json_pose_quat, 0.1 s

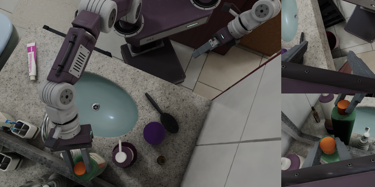R 579 -519 287, 69 -17 -70, -25 -97 0, 37. L 325 40 184, -7 -49 -87, -23 85 -47, 104. Camera 594 -332 1005, -23 9 -97, 35 94 0
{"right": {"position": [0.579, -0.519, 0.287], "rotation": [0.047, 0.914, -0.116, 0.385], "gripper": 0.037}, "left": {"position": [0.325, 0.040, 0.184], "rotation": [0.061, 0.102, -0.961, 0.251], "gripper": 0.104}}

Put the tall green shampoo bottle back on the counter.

{"right": {"position": [0.580, -0.520, 0.270], "rotation": [0.050, 0.913, -0.120, 0.387], "gripper": 0.026}, "left": {"position": [0.324, 0.041, 0.184]}}
